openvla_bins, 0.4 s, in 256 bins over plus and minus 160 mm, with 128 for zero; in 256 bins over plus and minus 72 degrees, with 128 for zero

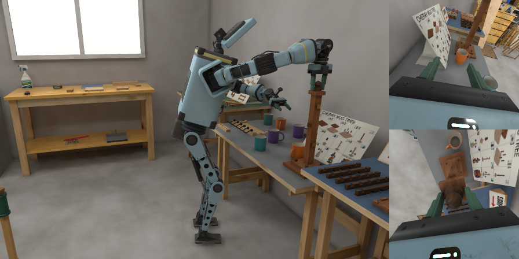R 635 -216 1516, 0 95 31, 96 -8 26, 50. L 621 -143 2021, 29 56 -77, -95 8 -30, 66. Base. Camera 706, 0 -96 -29

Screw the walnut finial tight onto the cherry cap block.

128 128 128 128 63 108 23 128 128 128 128 128 128 153 128 128 128
